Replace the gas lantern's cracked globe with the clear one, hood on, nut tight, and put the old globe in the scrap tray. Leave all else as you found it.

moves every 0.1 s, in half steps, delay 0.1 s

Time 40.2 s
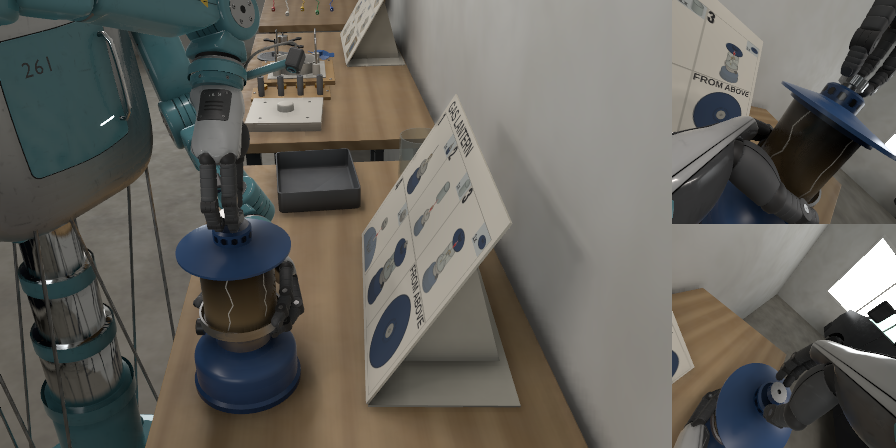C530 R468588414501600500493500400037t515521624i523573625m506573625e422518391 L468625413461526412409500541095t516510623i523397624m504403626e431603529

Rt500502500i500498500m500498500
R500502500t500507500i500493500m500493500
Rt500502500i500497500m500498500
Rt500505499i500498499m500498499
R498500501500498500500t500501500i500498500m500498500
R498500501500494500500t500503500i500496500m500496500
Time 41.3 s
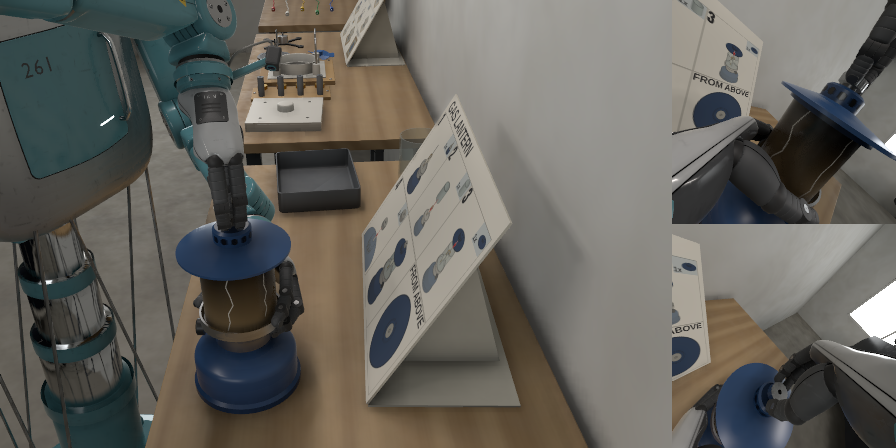C530 R468589414500600500535500406023t516528625i524567625m506566625e415515383 L468625413461526412409500541095t516510623i523397624m504403626e431603529

R496500497500400500500t500514495i499491498m500492497e435488436
R496500497500398500500i499494498
R498500496501398502500t499514496i499493498m500492497e426498440
R498498496503398501500
R498498496502402499500t498514496e440496463
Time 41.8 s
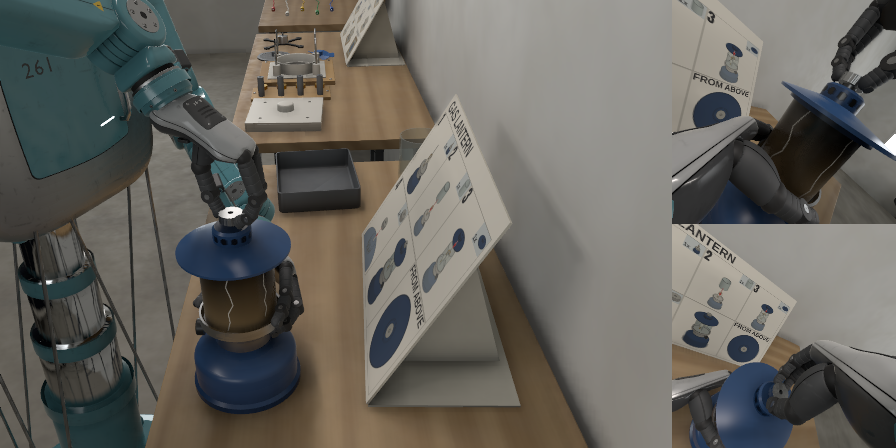C530 R468589414499600500596501473019t517530624i524564625m507565625e398514367 L468625413461526412409500541095t516510623i523397624m504403626e431603529

R498500496502416499500
R499500498502432499500e481474498
R501498497500442500500
R503498496500444500500e496506495
R503498496500444500500e495542485
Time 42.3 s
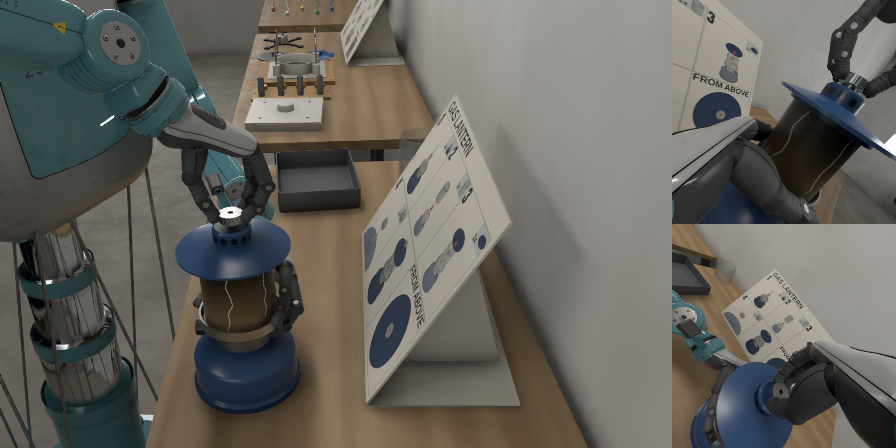C530 R468589414500600499591501541019t516530624i524563625m507565625e392511365 L468625413461526412409500541095t516510623i523397624m504403626e431603529

R502498495502444499500
R503498496503442501500
R504498498501432502500
R504498498500420500500
R504498498502410499500e550544525
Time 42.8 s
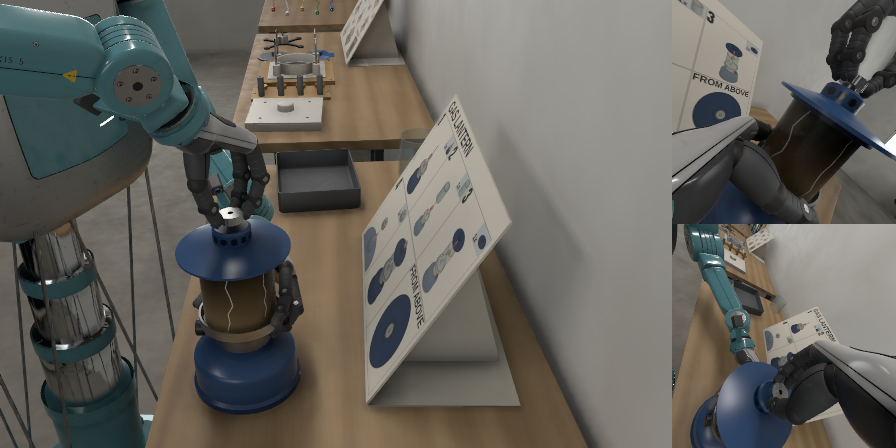C530 R468589413500600499554501584019t516530624i524563625m507565625e395525364 L468625413461526412409500541095t516510623i523397624m504403626e431603528

R504498500501404502500
R504498500501400502500
R503498501501398502500e580514568
R504498503500398500500
R504498503500398500500
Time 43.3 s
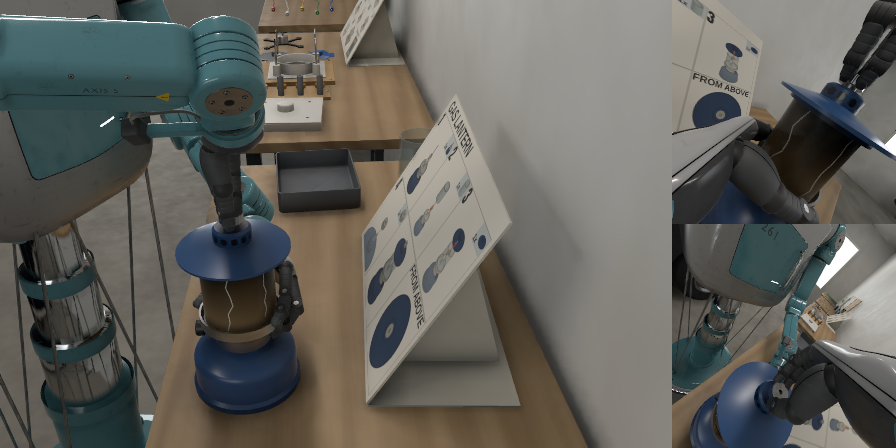C530 R468589413500600500467500594019t516530624i524563625m507565625e414531378 L468625413461526412409500541095t516509623i523397624m504403626e431603528

R502498504499398503500e565500588
R502498504498398501500
R503498505498410501500
R502498504499428503500
R502498504499454503500 Lt499487502
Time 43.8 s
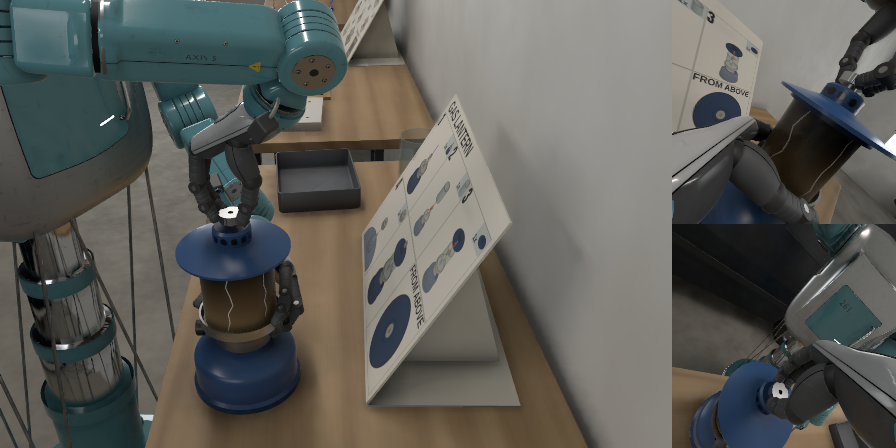C530 R468589413500600500406500535019t516530624i524563625m507565625e426532396 L468625413461526412409500541095t516510623i523397624m504403626e431603529

R500498504500480500500
hold
hold
Rt498513496i499495498m499492497
Rt499506499i500497500m500496499
Rt500499500i500500501m501500500
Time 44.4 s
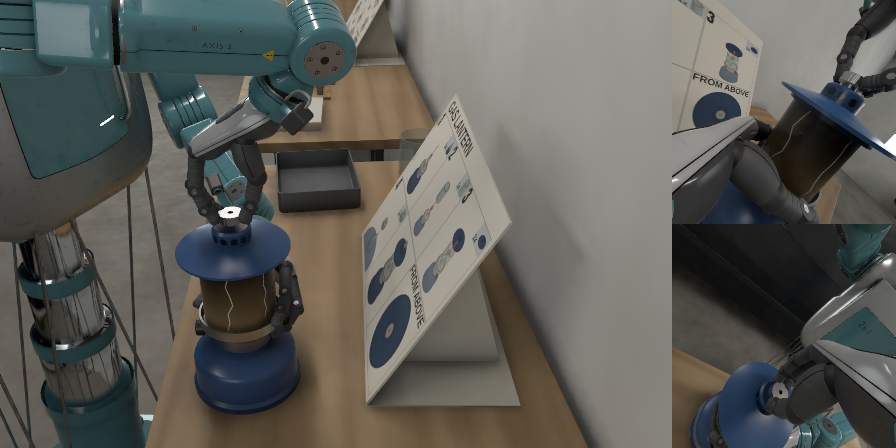C530 R468589413500600500402500521021t516529624i524564626m507565625e427532397 L468625413461526412409500541095t516510623i523397624m504403626e431603529

Ri500501500m500501500
R502498504500506500500t500499500i500502500m500502500
R501500502500524500500t499498499i500502499e499496494
R498500501500548500500t499497500i500503500m500503500
R497500499500574500500t499493500i499507500m500506500
R497500499500592500500i499507500
